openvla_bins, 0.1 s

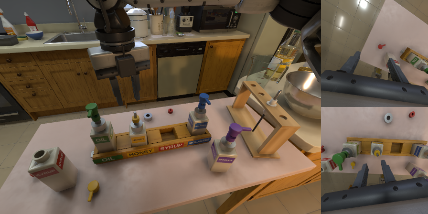R -82 -25 338, 0 77 64, 88 -30 36, 34. L -428 7 256, 0 77 64, 89 -29 35, 72. Base. Camera 424, 0 -77 -64

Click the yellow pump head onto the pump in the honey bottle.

117 136 117 128 127 128 102 128 128 128 128 128 128 166 128 128 128
